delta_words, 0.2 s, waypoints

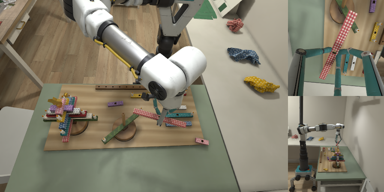R 117 535 227, -1 100 -1, 36 2 93, 12, tips 0 -19 198, 7 8 196, -1 9 196. Base. Camera 740, 8 85 51, 100 -9 0

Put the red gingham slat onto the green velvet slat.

R left 119 up 46 away 7 tipnear 1 cw 21 open 23t500532487i470479482m529475481 B500500500
